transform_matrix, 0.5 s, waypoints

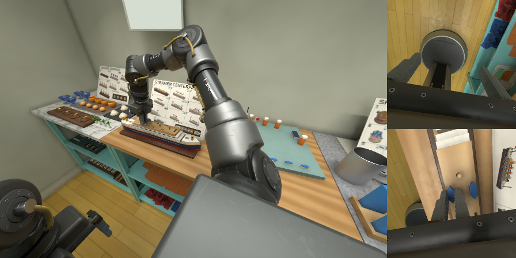R 594 -479 119, 17 1 -99, 6 -100 0, 13. L 317 -21 127, 0 0 -100, 0 -100 0, 110. Base. Head -63 35. Camera 90 -79 491, 37 -73 -58, -89 -45 0
right matrix: 0.984 0.064 0.167 0.594 0.063 -0.998 0.011 -0.479 0.167 0.000 -0.986 0.119; gripper: 0.013
left matrix: 1.000 0.001 0.000 0.317 0.001 -1.000 0.000 -0.021 0.000 0.000 -1.000 0.127; gripper: 0.110
base: 0.000 0.000 0.000
head: -1.099 0.619

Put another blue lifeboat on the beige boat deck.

right matrix: 0.984 0.064 0.168 0.594 0.063 -0.998 0.011 -0.479 0.168 0.000 -0.986 0.118; gripper: 0.024
left matrix: 1.000 0.001 0.000 0.316 0.001 -1.000 0.000 -0.021 0.000 0.000 -1.000 0.127
